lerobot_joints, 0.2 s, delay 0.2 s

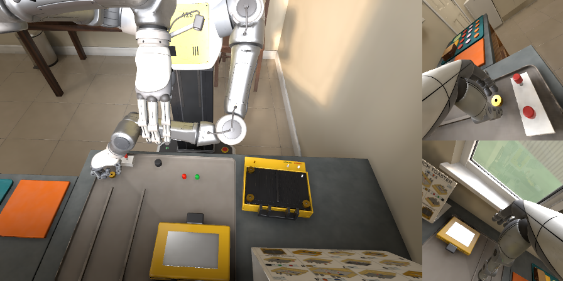R joints 106 39 -67 98 -104 94 -100, 561 36 443, 0 0 -100, 100 0 0, 104, tips 9 -10 133, 25 112 135, 7 113 135, -11 113 131. L joints 49 3 -73 94 36 -63 18, 454 -251 28, 0 1 -100, -24 97 1, 33, tips 15 -26 134, 25 -75 136, 6 -75 136, -10 -43 71. Torso joints 724. Base. Camera 949 150 836, -64 -3 -77, -4 100 0
{"right_j1.pos": 106.5, "right_j2.pos": 39.5, "right_j3.pos": -66.6, "right_j4.pos": 97.8, "right_j5.pos": -103.9, "right_j6.pos": 93.8, "right_j7.pos": -100.0, "right_grip.pos": 100, "right_thumb_x.pos": 8.8, "right_thumb_y.pos": -10.0, "right_thumb_z.pos": 133.1, "right_index_x.pos": 24.9, "right_index_y.pos": 112.2, "right_index_z.pos": 134.9, "right_middle_x.pos": 6.5, "right_middle_y.pos": 112.7, "right_middle_z.pos": 135.3, "right_ring_x.pos": -11.4, "right_ring_y.pos": 113.1, "right_ring_z.pos": 131.3, "left_j1.pos": 48.7, "left_j2.pos": 3.1, "left_j3.pos": -73.2, "left_j4.pos": 94.4, "left_j5.pos": 36.0, "left_j6.pos": -62.5, "left_j7.pos": 17.9, "left_grip.pos": 32, "left_thumb_x.pos": 14.5, "left_thumb_y.pos": -26.2, "left_thumb_z.pos": 134.5, "left_index_x.pos": 25.2, "left_index_y.pos": -75.0, "left_index_z.pos": 135.9, "left_middle_x.pos": 6.4, "left_middle_y.pos": -75.3, "left_middle_z.pos": 135.7, "left_ring_x.pos": -10.5, "left_ring_y.pos": -43.3, "left_ring_z.pos": 71.0, "t1.pos": 723.8, "forward.pos": 0.0, "left.pos": 0.0, "turn_left.pos": 0.0}

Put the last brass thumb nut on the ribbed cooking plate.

{"right_j1.pos": 106.5, "right_j2.pos": 39.5, "right_j3.pos": -66.6, "right_j4.pos": 97.8, "right_j5.pos": -103.9, "right_j6.pos": 93.8, "right_j7.pos": -100.0, "right_grip.pos": 100, "right_thumb_x.pos": 8.8, "right_thumb_y.pos": -9.9, "right_thumb_z.pos": 133.1, "right_index_x.pos": 24.9, "right_index_y.pos": 112.2, "right_index_z.pos": 134.9, "right_middle_x.pos": 6.5, "right_middle_y.pos": 112.7, "right_middle_z.pos": 135.4, "right_ring_x.pos": -11.4, "right_ring_y.pos": 113.0, "right_ring_z.pos": 131.4, "left_j1.pos": 48.2, "left_j2.pos": 3.0, "left_j3.pos": -73.5, "left_j4.pos": 93.5, "left_j5.pos": 35.6, "left_j6.pos": -61.5, "left_j7.pos": 17.5, "left_grip.pos": 25, "left_thumb_x.pos": 15.5, "left_thumb_y.pos": -30.7, "left_thumb_z.pos": 134.5, "left_index_x.pos": 25.2, "left_index_y.pos": -69.9, "left_index_z.pos": 135.9, "left_middle_x.pos": 6.4, "left_middle_y.pos": -70.8, "left_middle_z.pos": 135.7, "left_ring_x.pos": -10.5, "left_ring_y.pos": -43.4, "left_ring_z.pos": 70.7, "t1.pos": 723.9, "forward.pos": 0.0, "left.pos": 0.0, "turn_left.pos": 0.0}
